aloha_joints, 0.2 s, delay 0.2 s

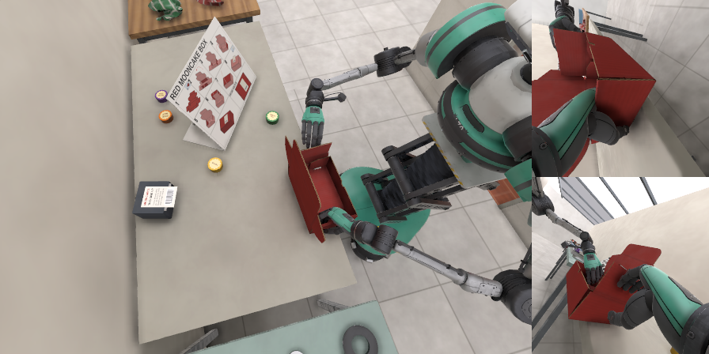R joints 11 41 -10 101 123 -57 -81, 467 -137 881, 24 72 -66, 23 62 75, 51, tips 15 14 124, 21 79 125, 4 80 125, -13 81 122, -27 83 109. L joints 29 51 -40 111 61 -41 -66, 514 138 799, 63 2 -78, -1 100 2, 4, tips 14 -31 125, 20 -50 124, 5 -50 124, -12 -50 121, -27 -50 108. Torso joints 230. Base. Camera 717 283 1639, -6 -40 -91, -98 22 -3
[0.505, 0.895, -0.706, 1.936, 1.062, -0.717, -1.150, 0.04, 0.014, -0.031, 0.125, 0.020, -0.050, 0.124, 0.005, -0.050, 0.124, -0.012, -0.050, 0.121, -0.027, -0.050, 0.108, 0.188, 0.715, -0.174, 1.755, 2.153, -0.997, -1.418, 0.53, 0.015, 0.014, 0.124, 0.021, 0.079, 0.125, 0.004, 0.080, 0.125, -0.013, 0.081, 0.122, -0.027, 0.083, 0.109, 0.230, 0.000, 0.000, 0.000]

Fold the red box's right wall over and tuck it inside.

[0.494, 0.884, -0.723, 1.906, 1.073, -0.692, -1.189, 0.00, 0.018, -0.056, 0.116, 0.020, -0.042, 0.121, 0.005, -0.047, 0.123, -0.012, -0.050, 0.120, -0.027, -0.050, 0.109, 0.409, 0.683, -0.377, 1.686, 2.012, -1.047, -1.302, 0.64, 0.015, 0.009, 0.124, 0.022, 0.090, 0.125, 0.004, 0.084, 0.125, -0.013, 0.085, 0.122, -0.027, 0.087, 0.109, 0.229, 0.000, 0.000, 0.000]
